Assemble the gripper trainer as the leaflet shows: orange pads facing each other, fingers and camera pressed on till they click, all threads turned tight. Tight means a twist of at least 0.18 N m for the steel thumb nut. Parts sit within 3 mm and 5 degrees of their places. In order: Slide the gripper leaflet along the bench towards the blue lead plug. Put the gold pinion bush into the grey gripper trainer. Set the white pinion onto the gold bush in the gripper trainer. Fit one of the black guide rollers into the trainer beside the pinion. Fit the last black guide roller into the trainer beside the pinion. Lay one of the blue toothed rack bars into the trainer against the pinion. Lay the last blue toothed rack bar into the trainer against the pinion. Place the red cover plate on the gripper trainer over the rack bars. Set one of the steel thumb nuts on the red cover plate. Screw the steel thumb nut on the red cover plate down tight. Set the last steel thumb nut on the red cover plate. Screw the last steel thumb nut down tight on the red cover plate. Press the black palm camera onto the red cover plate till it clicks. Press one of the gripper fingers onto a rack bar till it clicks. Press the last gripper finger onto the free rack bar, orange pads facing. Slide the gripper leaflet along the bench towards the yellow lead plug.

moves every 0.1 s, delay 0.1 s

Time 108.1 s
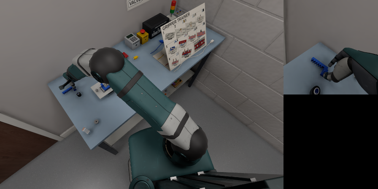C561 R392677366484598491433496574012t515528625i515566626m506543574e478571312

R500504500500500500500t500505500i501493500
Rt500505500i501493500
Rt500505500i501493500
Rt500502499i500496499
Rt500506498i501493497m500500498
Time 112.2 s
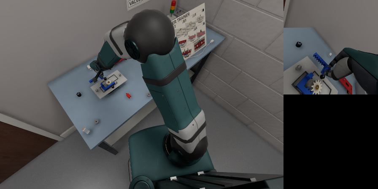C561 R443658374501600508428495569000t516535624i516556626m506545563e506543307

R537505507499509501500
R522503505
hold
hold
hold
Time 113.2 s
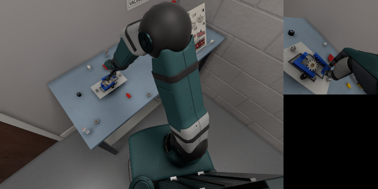C561 R458660376502600509435495576000t516535624i516556626m506545563e512541307

R499501499504495498500
hold
hold
hold
R500502499500501501500
R500505499499502501500
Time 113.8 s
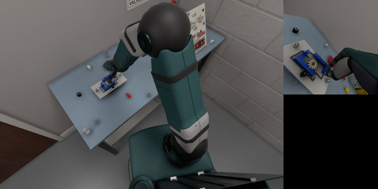C561 R458661376504599514430493571000t515535624i516556626m506545563e511541307

R499505500
R499504500
R500503500
R501503501
R502504501
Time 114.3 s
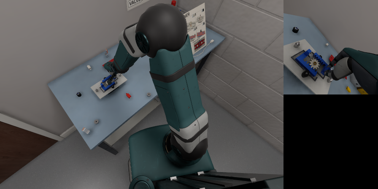C561 R458663376503599513431493572000t515535624i516556626m506545563e510542308

R501506500
R500507499
R500506500
R500503500
hold
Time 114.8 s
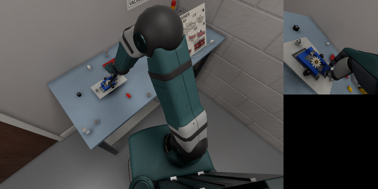C561 R458666376504599513431493572000t515535624i516556626m506545563e509544310

R500501499
hold
hold
R500501500t501512496i502487495
Rt501504499i501496499
Rt500499500i500501500
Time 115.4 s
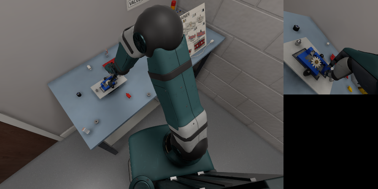C561 R458666376503599513431493572001t515535624i516556626m506545563e509544310

Rt500497500i500503500
Rt500495500i499505500
R500500500t500494500i499507499m500500502
Rt500497500m500499507
Rt500499500i500503500m500499505
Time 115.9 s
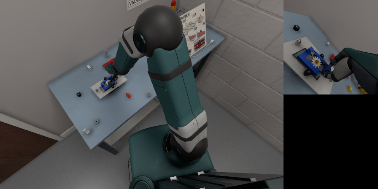C561 R458666376504599513431493572010t515529624i515563625m506544564e509544310

Rt500501500
Ri500499500m500499504
Rt500501500
hold
Rm500500502
Rm500501502
hold
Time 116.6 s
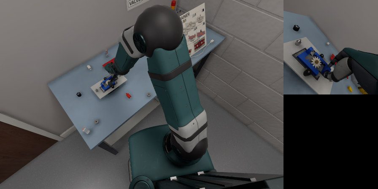C561 R458666376504599513431493572009t515530624i515564625m507543573e509544310

R500498500t500494500i500506500
R500493500t500482500i500518500
R500487503500501501500t500471500i499529500
R500485519497507503500t500470500i500530500
R500487537494513504500
R500495547493516505500
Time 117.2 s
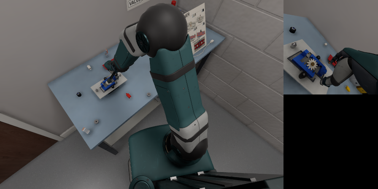C561 R458662380502599511434493575049t515504625i515592626m507543574e510543309

R500503550494516506500
R500509550495515506500t500499500
R501513549495515506500
R502515548496515507500
R501517547497514507500
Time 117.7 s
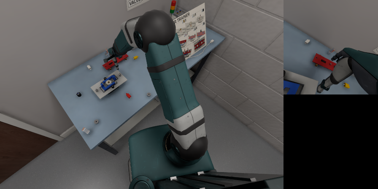C561 R457664405493600499459498591064t515493625i515600625m507543574e508554323

R501517541497512506500
R501515532498509505500
R502509518500505503500
hold
hold
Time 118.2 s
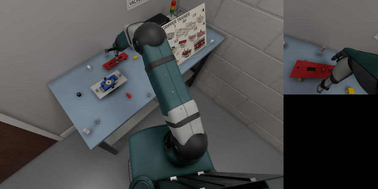C561 R457671424483598496478500598063t515493625i515600625m507543574e507568334

R501500500500500500500
hold
hold
R496510503t500503500i500496500
R492520505500499500500
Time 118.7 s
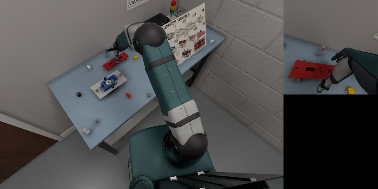C561 R458672424483598496478500598063t515493625i515600625m507543574e507568335

R492523505t500503500i500496500
R495519502t500503500i500496500
R498512500t500503500i500496500
R499507500i500496500
Rt500502500i500496500
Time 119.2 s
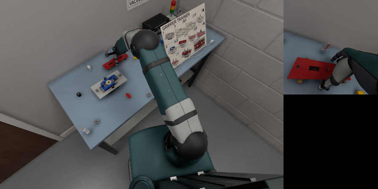C561 R455681426483598496477500597055t515499625i515593626m507543574e504576338

R500501500t500502500i500496500
Rt500502500i500496500
Rt500502500i500496500
Rt500502500i500496500
Ri500496500
Rt500502500i500496500
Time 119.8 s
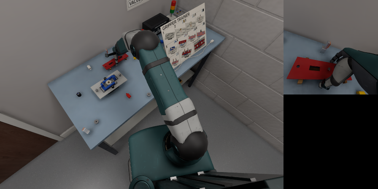C561 R455682426483598496477500597046t515503625i515585626m507543574e504576339

Ri500496500
Rt500502500i500501500
hold
Rt500502500
hold
Rt500502500
Rt500501500i500497500
Rt500506500i500492500m500500498
Rt501511500i501487499m500500497
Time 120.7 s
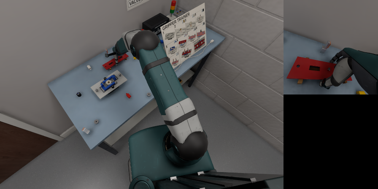C561 R455682426483598496477500597044t515505625i515584626m507543574e504576339

R500498500t501511500m500500497
R500495500t501514499i501487498m500500497
R506490500501501500500t501514499i500488499m500500497
R519482501502503501500i500488498m500500497
R532479499502505502500t501513498i501487498m500500497
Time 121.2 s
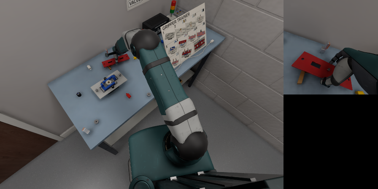C561 R456680426483598497478499597035t515510625i516578625m507543570e505575338

R543487494502506501500t500513499m500500497
R548497487501506500500m500500497
R547505481499506500500
R541511476498505499500m500501497
R529515474497503499500
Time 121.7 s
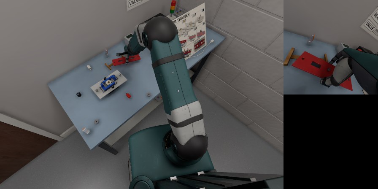C561 R477676420481598501489496599035t515510625i516577625m507544565e515562334

R517515478
R508512488498500499500
R503508497
R501505500
R501503500500503502500
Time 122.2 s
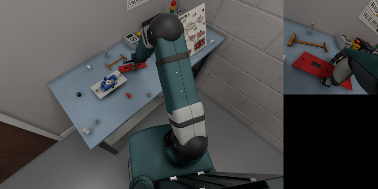C561 R486683411482598499491500600036t515510625i516577625m507545563e517561334

R501501500500509507500
R502500499500515512500
R503500498501517514500
R503500498502516515500
R503501498502515515500
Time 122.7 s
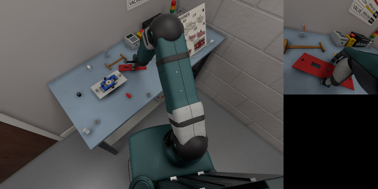C561 R486683411467594504511499599036t515510625i516577625m507545563e518561334

R503501498503515516500
R503502497505514516500
R502502497505511514500
hold
hold
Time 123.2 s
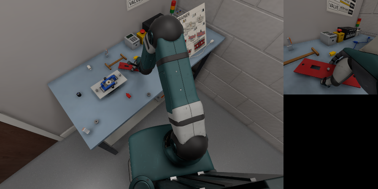C561 R487684411445581522536499593035t514510625i516577625m507545563e518563336

R500499500500500500500
hold
R500499500499498497500
R498498501497492490500
R497497503495487484500
R497498502495484482500
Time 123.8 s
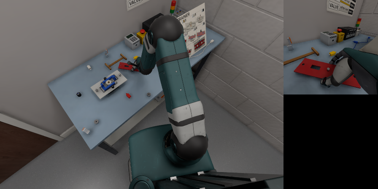C561 R486684411449584518532499595035t515510625i516577625m507545563e518563335

R498497502497483482500
R498497502498482483500
R497497501499483485500
R497497500500486488500
R498496500501488491500
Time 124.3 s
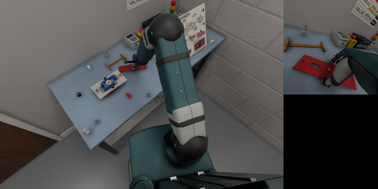C561 R486683411475597501501499600035t515510625i516577625m507545563e518561334

R499496500501489492500
R499495500501491493500
R499493500500495496500
R495488505
R486481517500499501500
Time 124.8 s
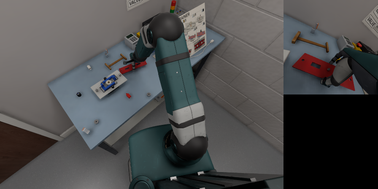C561 R486681411489599499482500598035t515510625i516577625m507545563e517559333

R476476523501498501500
R468471517500496501500
R464468504500495500500t502513499
R464469490501494501500
R465472479501493501500
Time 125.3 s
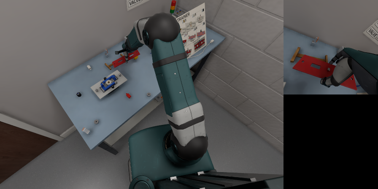C561 R472667419489599498477499597035t515510625i516577625m507545563e514558330

R468476470500492500500
R470480463500492500500
R473484459500492500500
R477489455499493500500
R481494453499493500500
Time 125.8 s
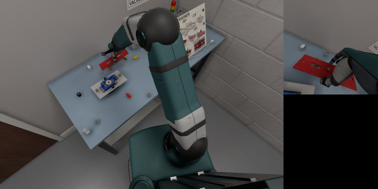C561 R456655402489599498463498593035t516510625i516577625m507545563e510549318

R485500451500492500500
R490506450499493500500
R494511453499494500500
R499515461499495499500
R502514472499496499500
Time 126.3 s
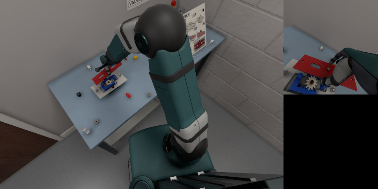C561 R449656377489599496451498587035t516510625i516577625m507545563e509542307

R500507486
R499501496
hold
hold
R500499500
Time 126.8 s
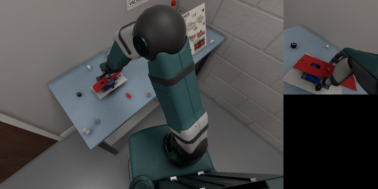C561 R449660369490599495448499586035t516510625i516577625m507545563e509541305

R500500500500499499500
R500506500t500513499
R500512500
R500509500
R501503500
hold
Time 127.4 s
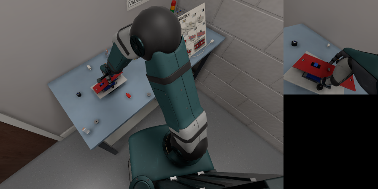C561 R449664369491599495448500585035t516510625i516577625m507545563e507543307

hold
R500500501501499500500
hold
R501500500
hold
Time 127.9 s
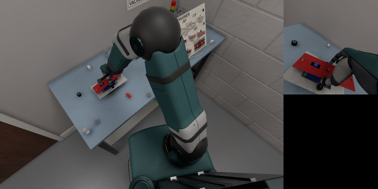C561 R450664369491600496447499585035t516510625i516577625m507545563e507543307

R501500500
Rt499513498
hold
hold
R500501500500499499500
R501502500
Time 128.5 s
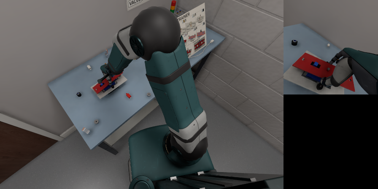C561 R450664369492600496447499585035t516511624i516577625m507545563e507543307

R501503500
R501503500
hold
R500500500
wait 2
R500501500
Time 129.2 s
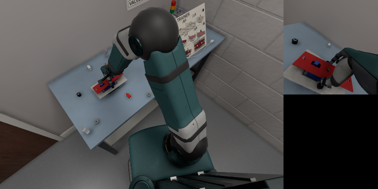C561 R450666369492600495446500584035t515511624i516577625m507545563e507544308

R500502500
R500503500
R500502500
R500501499
hold
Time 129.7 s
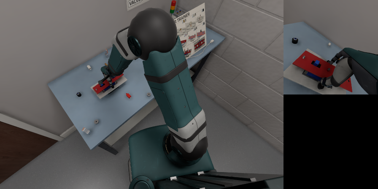C561 R450667369492600495446500584035t515511624i516577625m507545563e506544309

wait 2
Rt500506500i500494500
Rt499500500i500499500
Rt500498500i500502500
Rt500496500i500504500
Rt500491500i500512500m500499503
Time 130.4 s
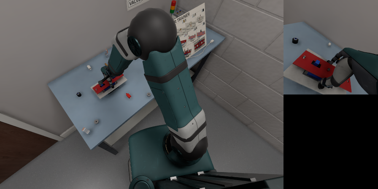C561 R450667369492600495446500584037t514510624i515579625m507545563e506544309

Rt501494500m500500506
Ri500507500m500498507
Rm500500506
Rm500500505
Rm500501504
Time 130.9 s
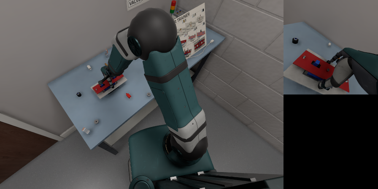C561 R450667369492600495446500584048t515503624i515590626m507543570e506544309

hold
hold
R500493500t500507501i500490500
R502485501
R510476504501500499500t500506500i500496500
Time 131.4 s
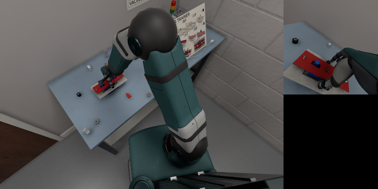C561 R450666369492600495446500584047t515504624i515588626m507544574e507544308

R518470507502500498500i500497500
R527473510503501498500t500502500
R535480514503503498500t500504500
R540488516502505498500i500497500
R541494517502505497500t500513499i501488499m500500498
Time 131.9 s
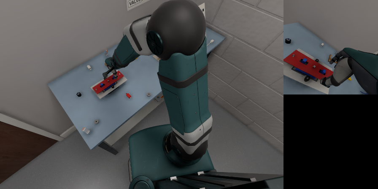C561 R461653374495600500448498585036t515511625i515580626m507544574e516537302

R542499517502505497500t500503500i500496500m499500500
R542502517502506497500t500499500i500503500
R537505515502505498500
R530506512502504498500m500500501
R518504507
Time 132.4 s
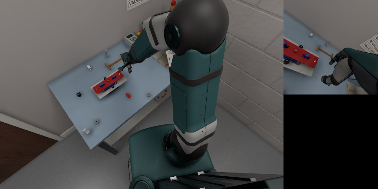C561 R482653382499600504457496590031t515515624i516578626m506544574e523535302

hold
hold
hold
hold
hold
B499500504
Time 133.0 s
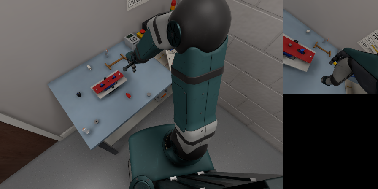C561 R487654383501600505459496591033t515514624i515579626m506544574e524536303

B495500513
B489500526
B483499539
R500499499 B478499550
B474499559
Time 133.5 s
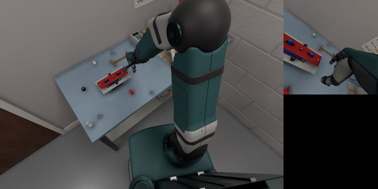C561 R487654383501600504459496591033t515514624i515579626m506544574e524536303

R500500499 B471498566
B469498572
B468498573
R500499500 B468498573
B469498571
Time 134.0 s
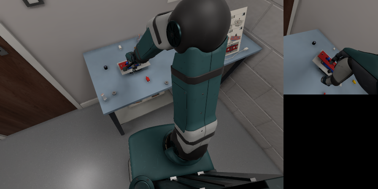C561 R487654383501600505459496591033t515514624i515579626m506544574e524536303

B472498564
B475498557
B479499547
B484499535
R501501501 B490499522
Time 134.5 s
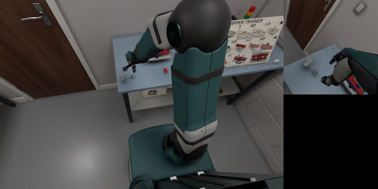C561 R487653383501600505458496591033t515514624i516579626m506544574e524536303

B496500510
R501500501
hold
R500500500
hold
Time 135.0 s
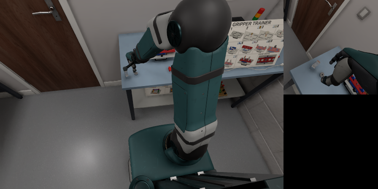C561 R487653383501600505459496591033t515514624i516579626m506544574e524536303

hold
hold
R506508511500502500500
R511518522500504500500
R511528523500504500500
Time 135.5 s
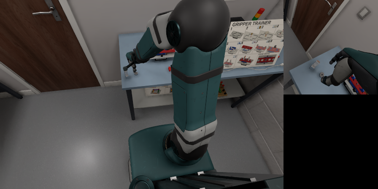C561 R488655386501600505460496591033t515514624i516579626m506544574e524537305

R510534518500503500500
R508533513501502500500
R506528509501502500500
R503516504
hold
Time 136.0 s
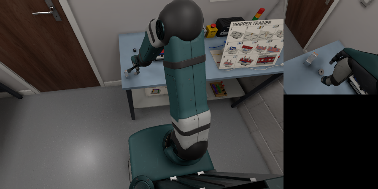C561 R493671394501600504465496594033t515514624i516579626m506544574e521546320

hold
R501500500
hold
R501500500
hold
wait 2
